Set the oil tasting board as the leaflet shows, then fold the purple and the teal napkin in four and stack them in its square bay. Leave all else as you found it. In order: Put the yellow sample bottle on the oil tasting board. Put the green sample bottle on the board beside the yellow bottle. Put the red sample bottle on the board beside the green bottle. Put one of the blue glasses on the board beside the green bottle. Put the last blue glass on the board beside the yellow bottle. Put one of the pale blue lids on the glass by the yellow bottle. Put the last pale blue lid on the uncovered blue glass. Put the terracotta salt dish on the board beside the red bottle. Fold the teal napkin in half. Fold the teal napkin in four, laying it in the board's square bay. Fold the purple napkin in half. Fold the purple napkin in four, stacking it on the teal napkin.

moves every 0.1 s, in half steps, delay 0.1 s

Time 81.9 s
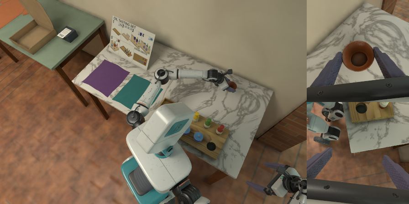C562 R608764280474591534579500561128e578732207 L614787425566574513519500402078e495742423

L454468411500530500500e466484514
L456470409498528500500e469482511
L456472407498528501500
L456474407500528502500
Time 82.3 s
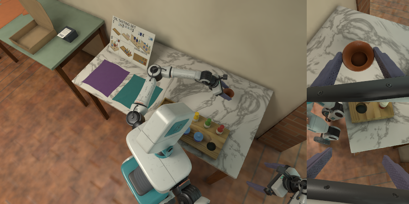C562 R608764280474591534579500561128e578732207 L603780405567574498497500400078e486739427

L456472407500528500500
L456472407500526500500
L460474410500526502500
L462474417498526501500
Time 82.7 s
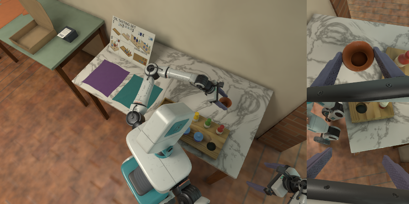C562 R608764280474591534579500561128e578732207 L593774385565574484476500403078e483736428

L468480435498520500500
L478486456500512500500
L489494477500506500500
L498498493
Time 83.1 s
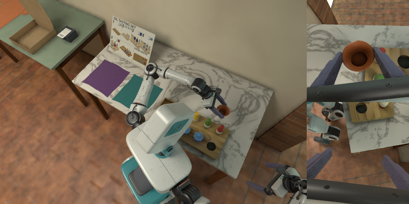C562 R608764280474591534579500561128e578732207 L586769370562574475462500407078e483735427

L500500500
hold
L499498496500502500500
L491494479500506500500
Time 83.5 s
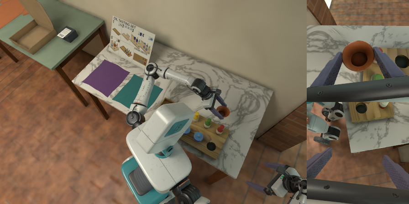C562 R608764280474591534579500561128e578732207 L586769369562574474461500408078e484735427

L479486458500512500500
L467478432500520500500e506484493
L458476416500524500500e511482490
L456486409500524500500e515482487
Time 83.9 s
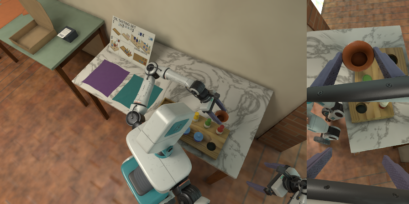C562 R608764280474591534579500561128e578732207 L581765357558574467451500413078e484733426

L458500408500520500500
L465528415498512500500
L474556430498502500500
L485580449498492501500
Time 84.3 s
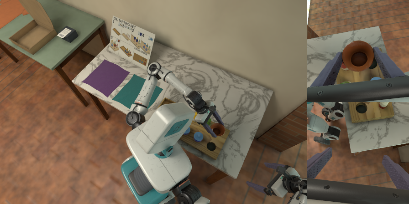C562 R608764280474591534579500561128e578732207 L572769338554574461441500419078e489730423

L493590461500486502500
L496586472500486500500
L499576479500488500500
L499556487500492500500
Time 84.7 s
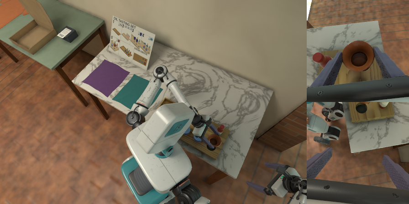C562 R608764280474591533579500561128e578732207 L570788330558574466449500414078e496733420

L498540493500496500500e514514495
L499532498
L500530500
L500528500
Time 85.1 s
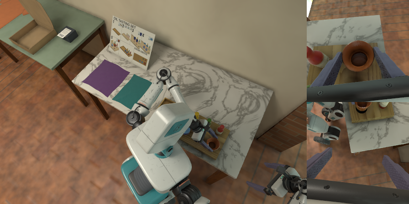C562 R608764280474591534579500561128e578732207 L570797329558574467451500413078e500738419

L500528500
L500528500
L500526500500498500500
L498514500
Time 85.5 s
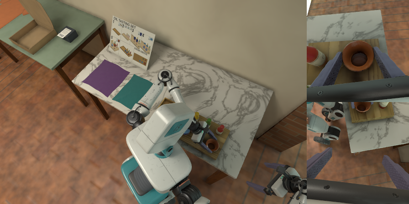C562 R608764280474591534579500561128e578732207 L570804329558574467451500413078e502742419

L498504500
hold
hold
L500502502500500500516
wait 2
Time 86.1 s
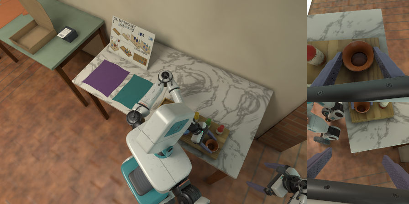C562 R608764280474591534579500561128e578732207 L570805328559574467452500412078e502744419

hold
hold
hold
L500488500
